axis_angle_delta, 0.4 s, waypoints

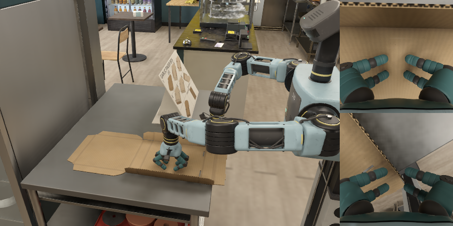R 379 -103 21, -1 0 -100, -54 -84 0, 29, tips 19 -23 109, 19 22 109, -19 22 109, -19 -22 109. L 538 71 -5, 0 0 -100, 100 3 0, 28, tips 19 22 109, 19 -22 109, -19 -22 109, -19 22 109. Base. Camera 327 989 771, 20 -85 -48, -97 -23 0

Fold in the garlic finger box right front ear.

right position: 1.8 5.4 -1.2; rotation: 0.01 -0.01 -1.00 18.3; gripper: 2.8; thumb: 0.0 0.0 0.0; index: 0.0 0.0 0.0; middle: 0.0 -0.1 0.0; ring: 0.0 0.0 0.0
left position: 0.0 0.0 -0.5; rotation: 0.04 0.83 -0.56 0.3; gripper: 3.1; thumb: 0.0 0.1 0.2; index: 0.0 -0.2 0.2; middle: 0.0 0.0 0.1; ring: 0.0 0.2 0.2
base: 0.0 0.0 0.0
